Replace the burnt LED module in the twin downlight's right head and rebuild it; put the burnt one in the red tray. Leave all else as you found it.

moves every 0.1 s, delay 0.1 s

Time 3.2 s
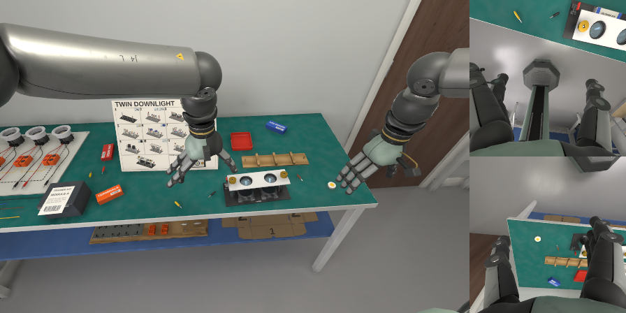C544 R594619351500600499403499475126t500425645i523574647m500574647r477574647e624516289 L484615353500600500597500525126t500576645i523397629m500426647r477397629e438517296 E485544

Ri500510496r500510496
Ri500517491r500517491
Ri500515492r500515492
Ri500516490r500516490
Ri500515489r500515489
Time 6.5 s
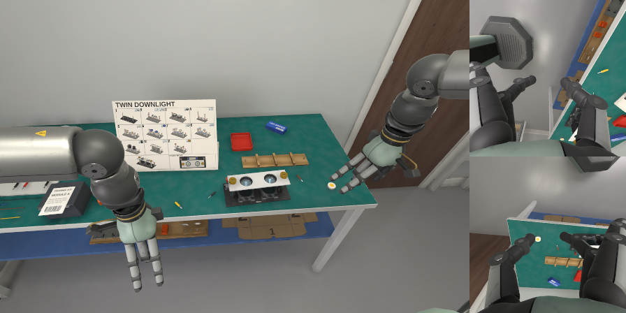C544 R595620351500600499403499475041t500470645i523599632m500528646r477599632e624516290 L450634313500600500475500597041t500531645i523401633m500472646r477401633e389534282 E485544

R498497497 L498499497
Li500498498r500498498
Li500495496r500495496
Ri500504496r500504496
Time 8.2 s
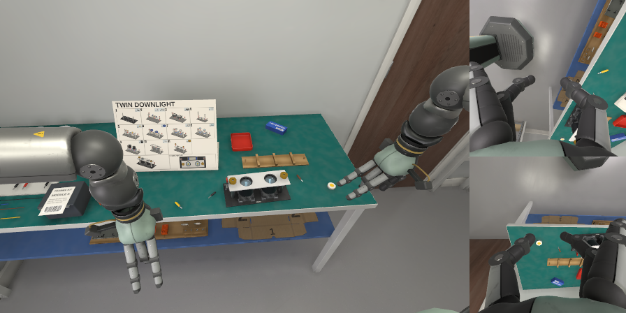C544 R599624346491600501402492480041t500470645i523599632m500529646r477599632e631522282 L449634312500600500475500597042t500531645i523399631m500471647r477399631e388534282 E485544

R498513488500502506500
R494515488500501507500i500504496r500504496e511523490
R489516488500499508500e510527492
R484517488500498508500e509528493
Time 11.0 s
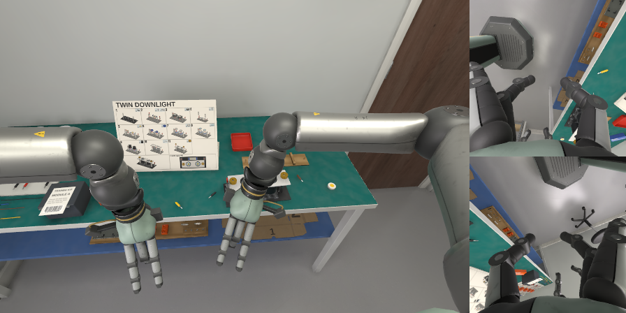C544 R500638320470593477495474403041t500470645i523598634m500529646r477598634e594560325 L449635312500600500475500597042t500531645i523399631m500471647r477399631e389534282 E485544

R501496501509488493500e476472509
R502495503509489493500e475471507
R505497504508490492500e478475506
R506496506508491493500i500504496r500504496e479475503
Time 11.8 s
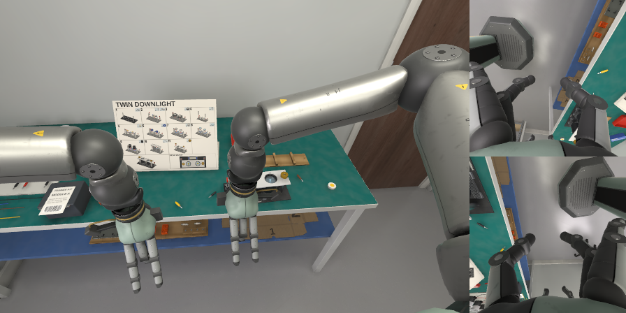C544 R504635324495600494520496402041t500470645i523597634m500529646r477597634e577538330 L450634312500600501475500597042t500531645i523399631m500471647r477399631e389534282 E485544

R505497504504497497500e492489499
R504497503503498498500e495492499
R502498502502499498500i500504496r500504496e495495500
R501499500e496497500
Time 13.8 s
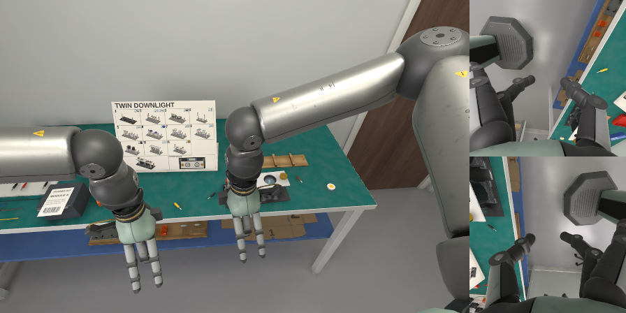C543 R506634328500600501525500403041t500470645i523603629m500529646r477603629e574531332 L450634313500600501476499597042t500531645i523399631m500471647r477399631e390533285 E485544

B539467489
B544463487
B548460486
B550458486
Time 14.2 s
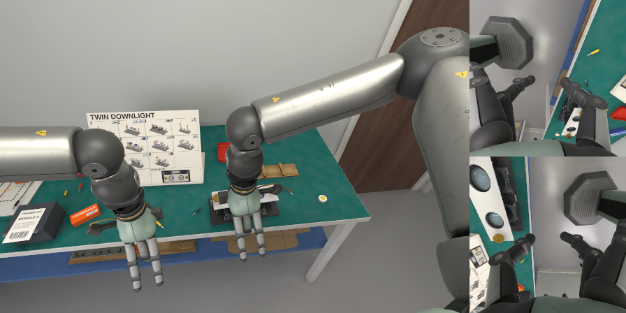C544 R506634327500600500524500403041t500470645i523603629m500529646r477603629e573531330 L450634313500600500475500597042t500531645i523399631m500471647r477399631e389533282 E485544

B550458486
B547461486
B543464487
B537470489
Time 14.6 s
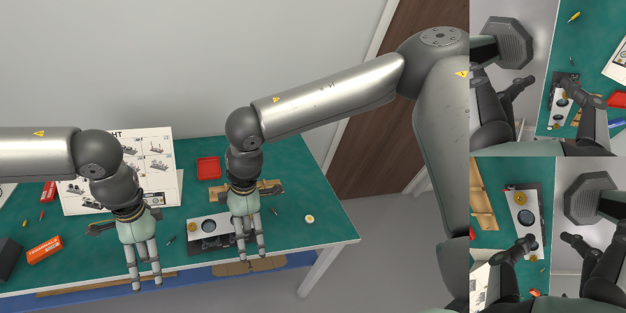C544 R506634327500600500525500403041t500470645i523603629m500529646r477603629e573531329 L449634312500600500475500597042t500531645i523399631m500471647r477399631e389533281 E485544

L499499496500500500500 B530475491
B521483494
B512490497
hold
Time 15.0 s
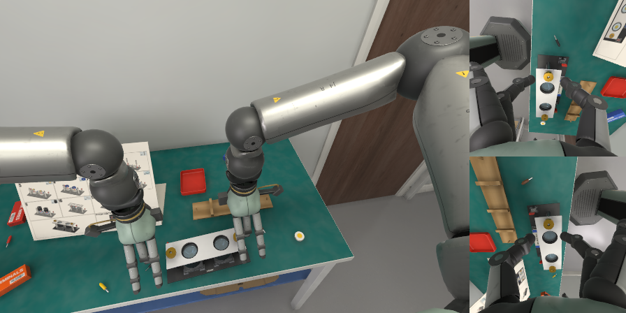C544 R506634326500600500524500403041t500470645i523603629m500529646r477603629e572531328 L449634311500600500475500597042t500531645i523399631m500471647r477399631e388533280 E485544

hold
hold
hold
hold
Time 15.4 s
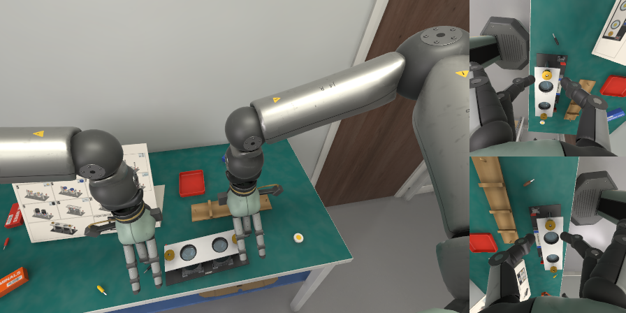C544 R506634327500600500525500403041t500470645i523603629m500529646r477603629e573531330 L450634312500600500475500597042t500531645i523399631m500471647r477399631e389533282 E485544

hold
hold
hold
hold
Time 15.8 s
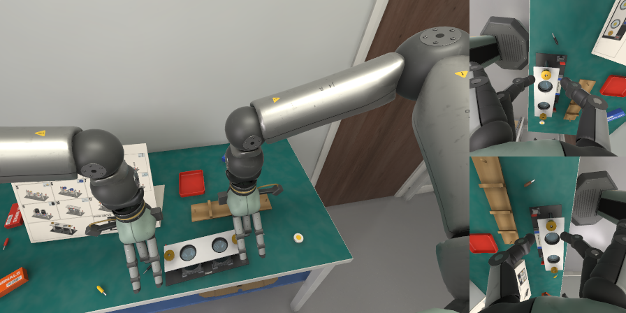C544 R506634327500600500525500403041t500470645i523603629m500529646r477603629e573531329 L449634312500600500475500597042t500531645i523399631m500471647r477399631e389533281 E485544

E506502
E526508
E548514
E559517
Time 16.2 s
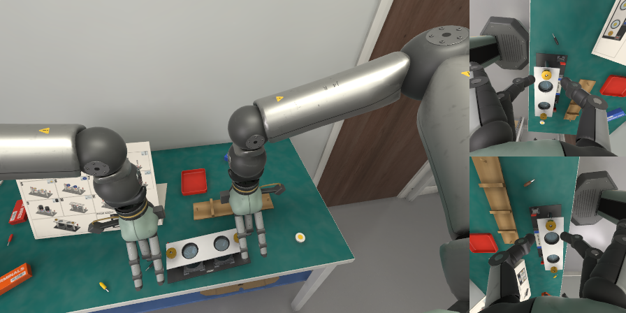C544 R509634327500600500522500402041t500470645i523603629m500529646r477603629e576531328 L452634314500600500478500598042t500531645i523399631m500471647r477399631e391533285 E487544

E548514
hold
hold
hold
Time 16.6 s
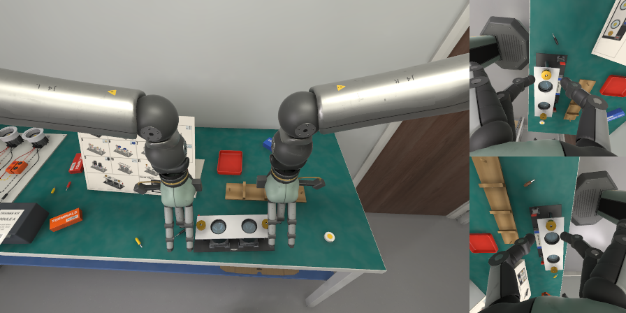C548 R530633324500600500501500400041t500470645i523603629m500529646r477603629e595530311 L471633323500600500499500600042t500531645i523399631m500471647r477399631e405532308 E499548

hold
hold
hold
R499503498500519500500 L503502499500517500500
R497506497500539500500 L505504499500535500500
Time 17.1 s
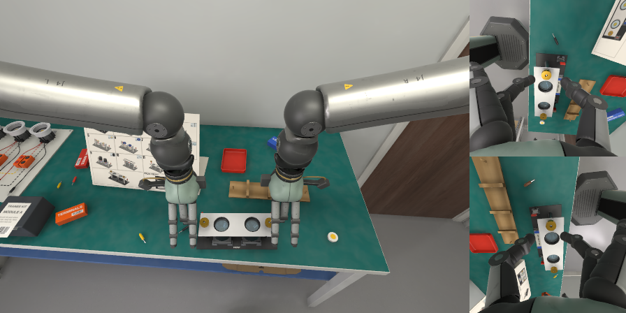C548 R531633324500600500497500400041t500470645i523603629m500529646r477603629e596530310 L472633324500600500503500600042t500531645i523399631m500471647r477399631e406532309 E500548

R497507497500547500500 L506504499500542500500
R498507498500547500500e498510503 L506504499500542500500e509495503
R497506498500547500500e498509503 L506504499500542499500e510496503
R497505497500547500500e497507503 L505504498500543499500e509495502
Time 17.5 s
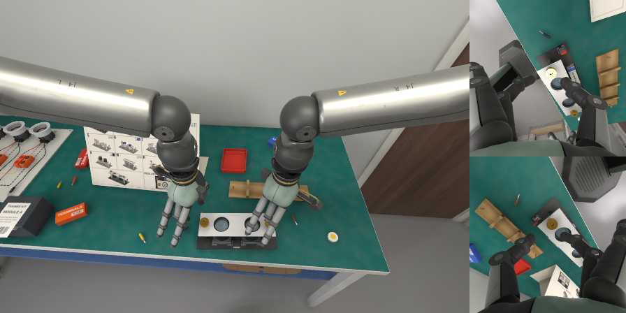C548 R530636323500600500434500425041t500470645i523603629m500529646r477603629e596534311 L475635324500600500560500580042t500531645i523399631m500471647r477399631e409531310 E500548

R498505497500547500500e496499502 L505503498500543500500e508497503
R499506498500547500500e496500502 L504503499501543500500e509497502
R498505498501547500500e499507502 L504504499500543499500e508496502
R498506498500547500500e501511502 L504504499500542499500
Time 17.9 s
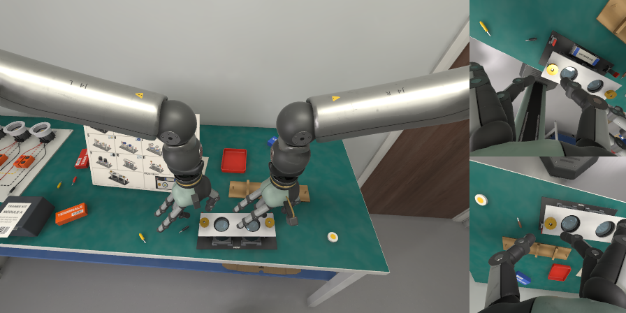C548 R529639323500600500401500485041t500470645i523603629m500529646r477603629e594535312 L477637324500600500596500528042t500531645i523399631m500471647r477399631e413529312 E500548

R498506498500547501500e502511501 L504504499500542500500
R499506498500547500500e500512502 L503505499500542500500
R499506498500546500500e500512502 L503505499500542499500
R499507499500546500500e499511502 L503505499501542499500
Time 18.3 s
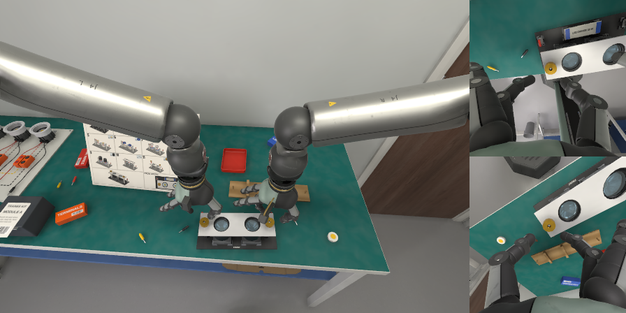C548 R528641322500600500415501552041t500470645i523603629m500529646r477603629e594541312 L479639324500600500594500466042t500531645i523399631m500471647r477399631e417527312 E500548

R499507498501546500500 L503506499501542500500
R499508498501543500500 L502506499500542500500
R499511498500527500500 L502507498500539500500
R499511499 L502507499500533500500
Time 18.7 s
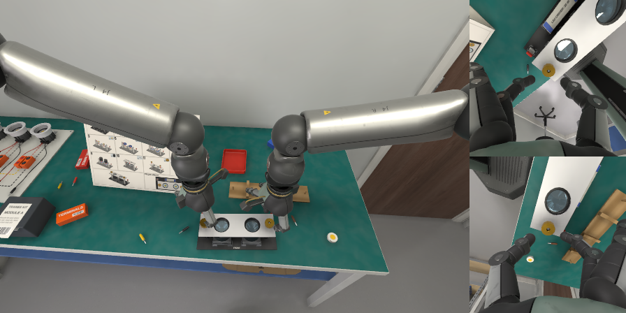C548 R527646322500600500463500593041t500470645i523603629m500529646r477603629e594547313 L480643324500600500557500418042t500531645i523399631m500471647r477399631e421526313 E500548

R500507499 L501510499500521500500
L500511499
L500506499
L500501499
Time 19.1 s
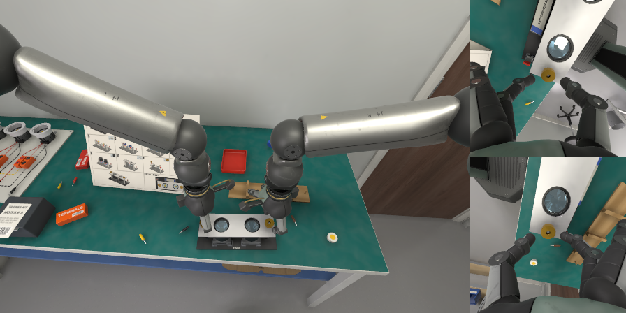C548 R527649322500600500466500594041t500470645i523603629m500529646r477603629e594549313 L480647324500600500534500406042t500531645i523399631m500471647r477399631e423527314 E500548

hold
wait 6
L501499499
hold
hold
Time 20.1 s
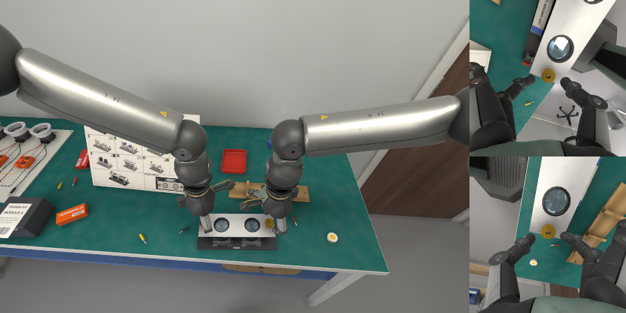C548 R527649322500600500465500594041t500470645i523603629m500529646r477603629e594549313 L480647324500600500534500406042t500531645i523399631m500471647r477399631e423528314 E500548

hold
R499500499 L500501498
R499502499 L499503498
R499504499 L499505498
R499505499 L499505498
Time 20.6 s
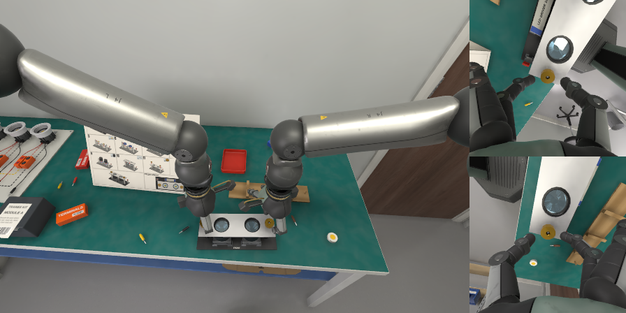C548 R527649322500600500465500594041t500470645i523603629m500529646r477603629e594549313 L481648324500600500534500406042t500531645i523399631m500471647r477399631e424528315 E500548

R500505499 L500505498
R500505499 L500505499
R500505499 L500505499
R500504498 L500505499
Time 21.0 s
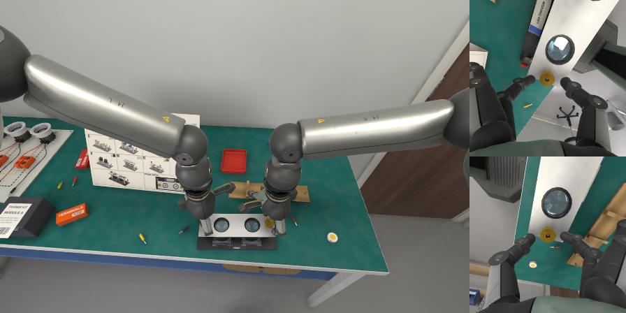C548 R527652322500600500465500594041t500470645i523603629m500529646r477603629e593551313 L480651323500600500534500406042t500531645i523399631m500471647r477399631e424530315 E500548

R500504498 L500505499
R500505499 L500505499
R500499499 L500499499
hold
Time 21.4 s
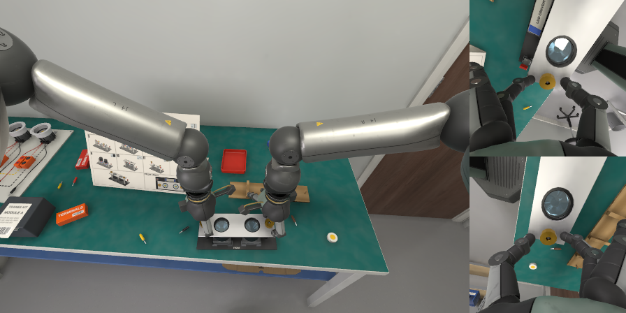C548 R527653322500600500465500594041t500469645i523603629m500528646r477603629e593552314 L481653323500600500535500406042t500531645i523399631m500471646r477399631e424532316 E500548

hold
hold
hold
hold
Rt500500499
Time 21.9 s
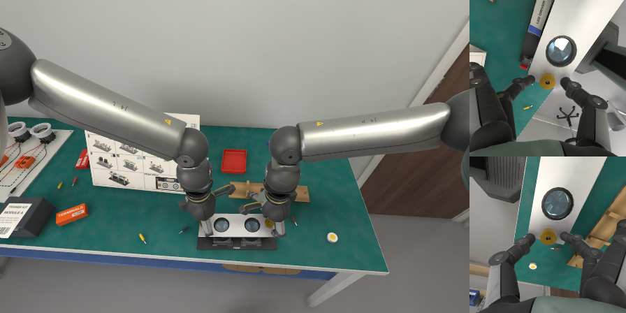C548 R527653322500600500465500594041t500470645i523603629m500529646r477603629e593552314 L481652323500600500534500406042t500531645i523399631m500471647r477399631e424532316 E500548

L499501499
L499503499
L500505499
L500499499
hold
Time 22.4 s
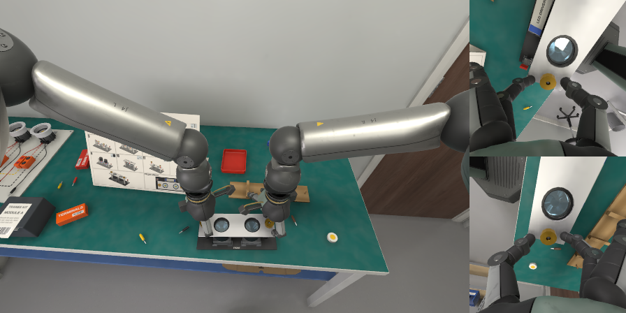C548 R527653322500600500465500594041t500470644i523603629m500529646r477603629e593552314 L480653324500600500535500406041t500531645i523399631m500471646r477399631e424532316 E500548

hold
hold
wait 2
R500498499m500499500 L500499498t500499500i500498498m500501500r500498498
Rt500504500m500496500 L500498498t500496500m500505500
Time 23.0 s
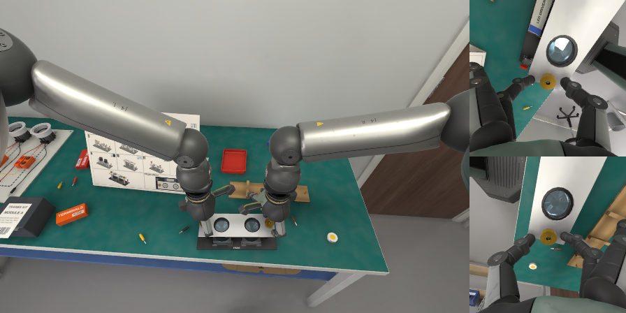C548 R527653322500600500465500594041t500470644i523603629m500529646r477603629e593552314 L480653323500600500535500406042t500531645i523399631m500471646r477399631e424532316 E500548

R500498499 L500498499
Rm500496500 Lt500496500m500505500
Rt500504500m500496500 Lt500496500m500505500
Rm500496500 L500499499t500496500m500505500
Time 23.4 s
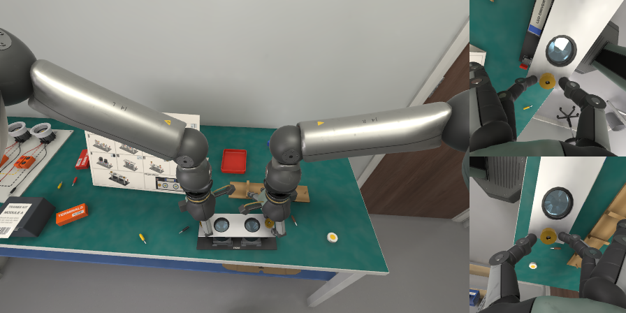C548 R527653322500600500465500594034t500473644i523603629m500525646r477603629e593552313 L480653323500600500534500406034t500527645i523400632m500475646r477400632e424532315 E500548

Rt500504500m500496500 Lt500496500m500505500
Rm500496500 Lt500496500m500505500
Rt500504500m500501500 Lt500496500m500499500
Rt500503501m500501500 Lt500501500m500501499
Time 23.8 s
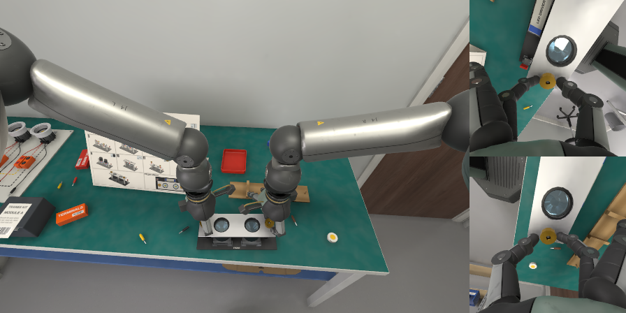C548 R527653322500600500465500594027t500477644i523603629m500521647r477603629e593552313 L480653323500600500535500406025t500523645i523400632m500480647r477400632e424532315 E500548

Rt500504501 Lt500495498i500498498m500511496r500498498
Rt500504500 Lt500489496i500501501m500521492r500501501
Rt500502499m500496499 Lt500484494i500505504m500526489r500505504
Rt500508497i500496504m500486496r500496504 Li500506505r500506505
Rt500514494i500494505m500477491r500494505 Li500507505r500507505
Rt500516493i500494505m500476490r500494505 Li500506504r500506504
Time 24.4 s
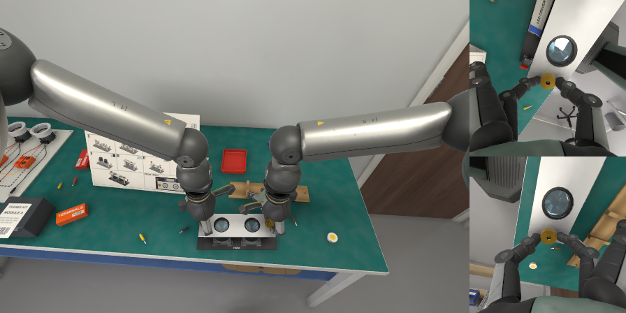C548 R527653322500600500465500594023t500480645i523602630m500521646r477602630e593552313 L480653323500600500534500406021t500521644i523405635m500482646r477405635e424532315 E500548

Rt500517493i500494505m500476490r500494505
Ri500494505r500494505 Li500505503r500505503
Ri500493505r500493505 Li500506503r500505503
Lr500505503
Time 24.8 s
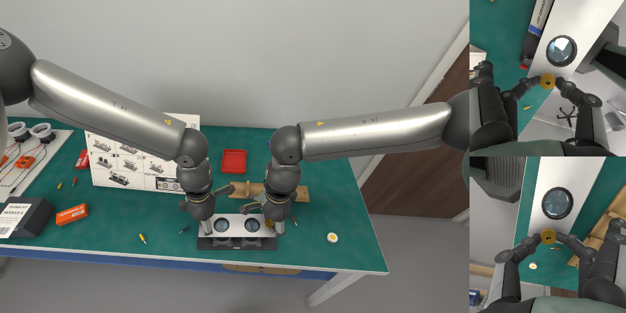C548 R527653322500600500465500594021t500481644i523595636m500520646r477595636e593552313 L480653323500600500534500406021t500521644i523411640m500482646r477411640e424532315 E500548

Li500505503r500504502
Ri500495503r500495503 Li500505503r500503502
hold
Ri500495503r500495503 Li500502501r500502501
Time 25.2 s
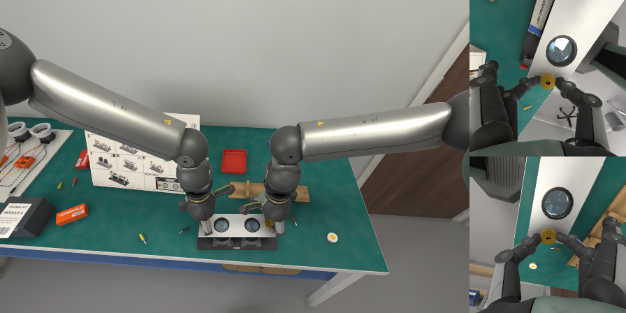C548 R527653322500600500465500594021t500481644i523589640m500520646r477589640e593552313 L480653323500600500534500406021t500521644i523418644m500482646r477417643e424532315 E500548

R500498499500498500500 L500499498500498500500r500500499
R500498499500490500500 L500499498500490500500
R500499499500482500500 L500499499500482500500r500502501
R499499499500478500500 L500499499500478500500m500525489r500505502
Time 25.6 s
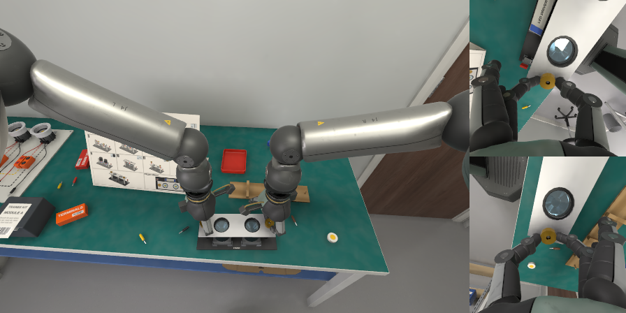C548 R527653322500600500460500591021t500481644i523584643m500520646r477584643e593552313 L480653323500600500540500408021t500521644i523420645m500482646r477418643e424532315 E500548

R499498499500475500500 L500498498500474500500
R500498499500464500500e497493501 L500499498500464500500
R499499499500453500500 L500499498500453500500
R499498498500447500500e494488502 L500498498500447500500
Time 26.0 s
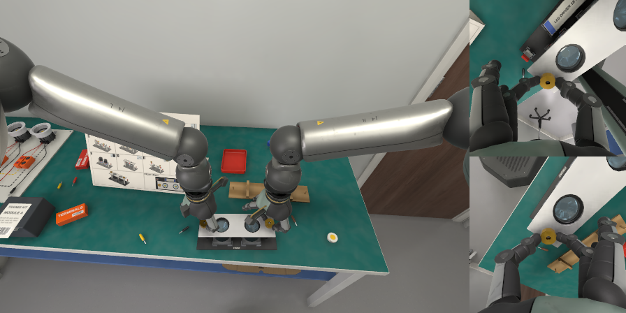C548 R527653322500600500427500568021t500481644i523584643m500520646r477584643e593550313 L480652323500600500573500432021t500521644i523420645m500482646r477423645e421535315 E500548

R500498498500447500500 L501499498500446500500
R500499498500446500500 L501499498500446500500
R500498498500447500500 L501499498501447500500
R500498498500447500500e493489501 L501499498500446501500e497510500
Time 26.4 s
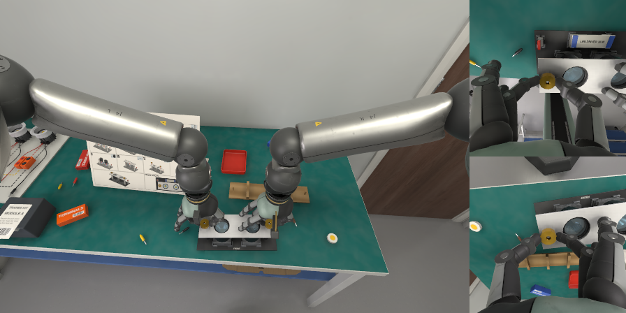C548 R527654322500600500400500496021t500481644i523584643m500520646r477584643e591546314 L480653323500600500600500503021t500520644i523420645m500482646r477423645e418541315 E500548

R500499498500446500500 L502498498500446500500
R500498498500447499500 L502499498500447500500
R500498497500447499500e491489502 L502499498500446500500
R500498497500447500500 L502499499500446500500
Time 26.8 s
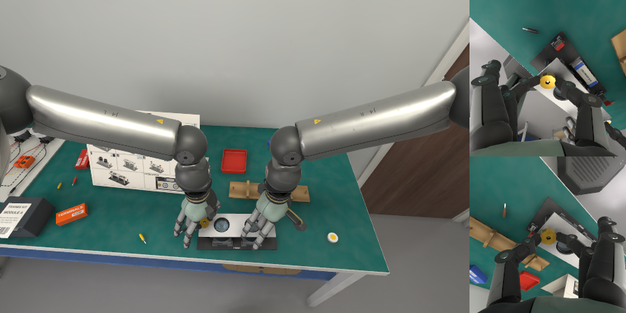C548 R527652322500600500433500426021t500481644i523584643m500520646r477584643e589541314 L480652323500600500568500573021t500521644i523420645m500482646r477423645e416545315 E500548

R501498498500447500500 L502499499501447500500
R501499498500447500500e494488500 L502498499501447501500
R501498498500446500500 L502499499500446501500e500509501
R501498498500446500500e499500500 L502499499500446500500
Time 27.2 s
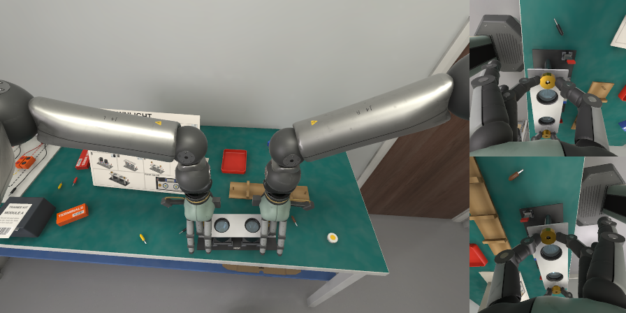C548 R527653322500600500495500400021t500481644i523584643m500519646r477584643e586537315 L480653323500600500506500600021t500521644i523420645m500482646r477423645e414550315 E500548

R502499498500446500500 L502499500500446500500e501498501
R502499498500447500500e501503500 L502499500501446500500
R502498498501447499500e501503500 L502498500501446500500e500504500
R502498499500447500500 L502499500500446500500e501500501
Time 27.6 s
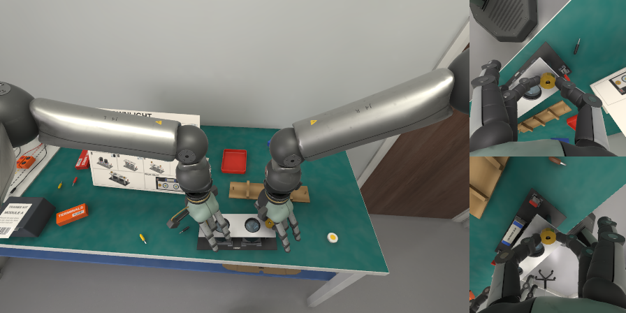C548 R527653322500600500575500434021t500481644i523584643m500519646r477584643e586536315 L480652323500600500426500567021t500521644i523420645m500482646r477423645e414551315 E500548

R502499499500447500500e501502500 L501499500500447500500e503496501
R502498499500447500500 L501499500501446501500
R502498500500448500500 L501499500500447501500e502500501
R501499500501446499500e501501500 L501499500500446500500e501497501
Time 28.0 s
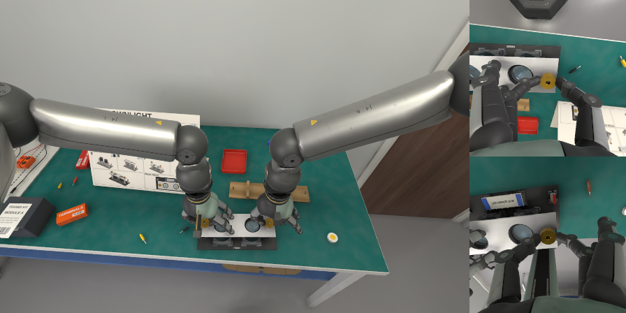C548 R527653322500600499600500506021t500480644i523584643m500519646r477584643e586536315 L480653323500600500400500494021t500521644i523420645m500482646r477423645e414551315 E500548

R501498500501446500500 L500499500501446500500
R501498500500447500500 L500499500501447500500e497507499
R501498500500450500500t500513495i500499500m500482493r500499500 L500499500500450500500t500488496m500518493
R500498500500469500500t500505498m500494498 L500499499500469500500t500496499m500506498
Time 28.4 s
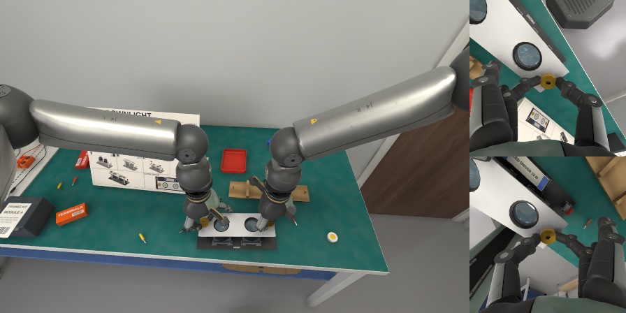C548 R527652322500600500565500576021t500480644i523584643m500519646r477584643e585534315 L480652323500600500434500424021t500521644i523420645m500482646r477423645e413552315 E500548

R500499500t500500499i500501500m500501500r500501500 L500499499t500501500m500499500
Rt500499500
R500499500500505500500m500501500 L500499499500504500500t500501500
R500499499500523500500t500500499 L500500499500522500500m500500499
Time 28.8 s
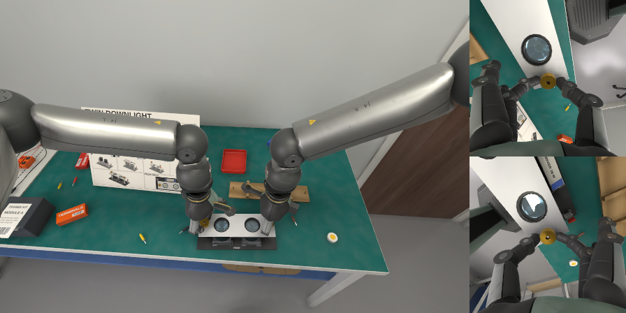C548 R527653322500600500542500591025t500478645i523585642m500521646r477585642e584533315 L480652323500600500457500410025t500523644i523420645m500480646r477423645e413554314 E500548

R500499499500542500500t500498500i500500499m500503500r500500499 L500500499500542500500t500503500m500498500
R500499499500551500500t500497500i500499500m500503500r500501499 L500499499500551500500t500504500m500496500e504489502
R501500499501553500500t500497500r500500499 L500499499500553500500
R501500498501552500500t500497500i500505497r500504497 L500499499500553500500i500493496m500497500r500492496
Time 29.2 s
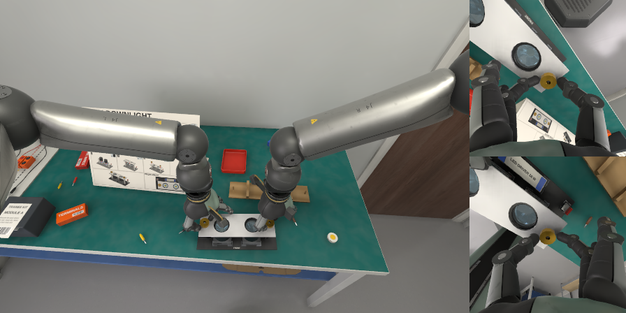C548 R527652322500600499575500566028t500477644i523584643m500523646r477584643e586536315 L481652323500600500425500434028t500525645i523420645m500479646r477423645e414551315 E500548

R500500498500553500500i500511493m500501500r500511493 L500499498500553500500t500501500i500487492m500498500r500486493e504491501
R499499499500552500500i500512492r500513491 L500499499500552500500i500486492r500486492
R500499499500553500500t500499500i500511492m500501500r500512491e502509500 L500499499500553500500i500487491r500487491e507488502
R500499499500552500500i500509493r500508494 L500499499500552499500i500490492m500499500r500488491
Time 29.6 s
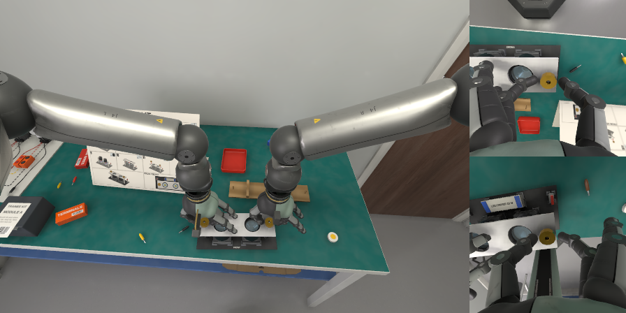C548 R527651322500600500599500484033t500474645i523593637m500525646r477594637e589541314 L480651323500600500401500517034t500527645i523409638m500476646r477411639e416546315 E500548

R500500499500553500500i500506495r500505496 L500499499500553499500i500493494
R500500498500552500500i500504497r500503498 L500500499500552500500i500495496e507489501
R500499499500552500500 L500499500500552500500r500497497
R500499499500552500500e503510499 L500499499500552500500
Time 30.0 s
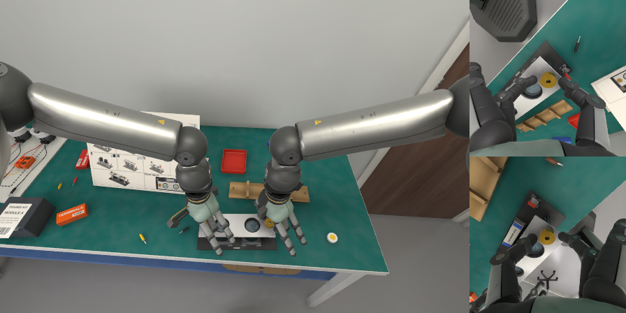C548 R527653322500600500558500419034t500473645i523601630m500525646r477602630e591546314 L481653323500600500442500582035t500527645i523399630m500475646r477400631e418542315 E500548

R500500499501553500500i500501499r500501499 L500499498500552500500r500498499e506488500
R500499499501553500500 L500499499500553500500r500499500
R500499499500552500500 L500498499500552500500
R500500499500552500500e501508501 L500500499500552500500e508490501
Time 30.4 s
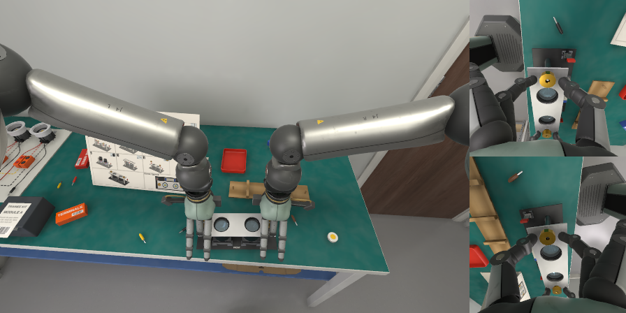C548 R527652322500600500484500401034t500473645i523602629m500525646r477601631e593549314 L481652323500600500516500599035t500527645i523397629m500475646r477397628e421536316 E500548

R500499499500552500500e498496501 L500499499500552499500e506494500
R500499499500552500500e498495501 L500499499500552499500
R499499498500553500500 L499500498500553500500e502498500
R499499499500553500500e500505501 L500499499500553500500
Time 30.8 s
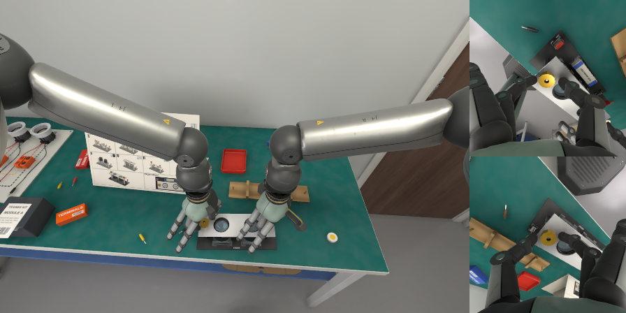C548 R527652322500600500419500441034t500473645i523603629m500525646r477601631e593550314 L480652323500600500581500559035t500527645i523397629m500475646r477398629e423533315 E500548

R500500499500553500500e498497501 L500499499500553500500e499504501
R501499499500552500500 L500499500500552499500
R500499499501552500500e501504499 L499500499500552499500e497503500
R500500498501552500500e499497501 L499499499500552500500
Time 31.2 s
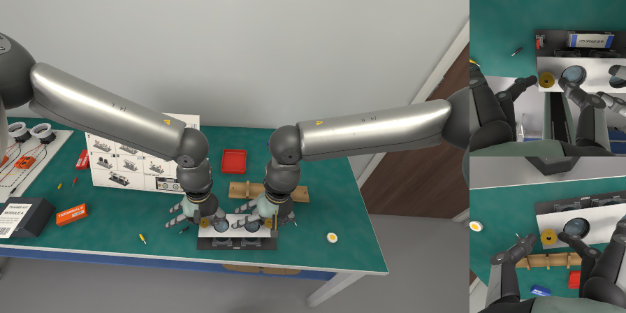C548 R527653322500600500401500515034t500473645i523603629m500525646r477601631e593551314 L480653323500600500599500485035t500527645i523397629m500475646r477398629e423533316 E500548

R500499499500548500500 L500499499500548500500e504496500
R500498499500531500500e500499501 L500499499500532500500
R500500499500512500500 L500500498
R499499499
